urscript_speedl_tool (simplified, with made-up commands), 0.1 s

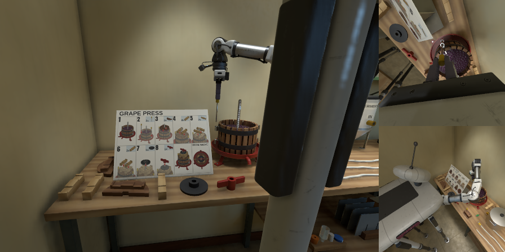R 137 82 845, 0 100 0, 12 0 99, 14. Base. Camera 407, 0 26 97, 100 -1 0

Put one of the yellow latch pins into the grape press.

speedl(in_tool([-0.005, 0.008, 0.042, 0.00, 0.00, 0.00]), a=5)
rq_move(254)
set_base([0.000, 0.000, 0.00])
